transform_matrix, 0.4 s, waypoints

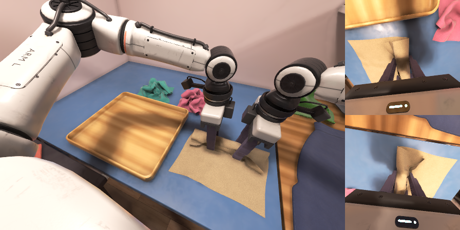R 474 6 17, 3 12 -99, -99 -12 -5, 44. L 465 88 16, 6 -11 -99, 99 12 4, 44. Base. Head 32 42. Camera 141 44 397, 63 39 -67, 53 -85 0
right matrix: 0.130 -0.991 0.034 0.474 -0.985 -0.125 0.122 0.006 -0.117 -0.050 -0.992 0.017; gripper: 0.044
left matrix: -0.116 0.992 0.056 0.465 0.986 0.122 -0.115 0.088 -0.121 0.042 -0.992 0.016; gripper: 0.044
base: 0.000 0.000 0.000
head: 0.558 0.733

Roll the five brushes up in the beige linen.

right matrix: 0.147 -0.974 0.175 0.472 -0.982 -0.123 0.143 0.006 -0.117 -0.193 -0.974 0.020; gripper: 0.041
left matrix: -0.097 0.974 0.207 0.463 0.988 0.119 -0.096 0.088 -0.118 0.195 -0.974 0.020; gripper: 0.042
head: 0.561 0.733
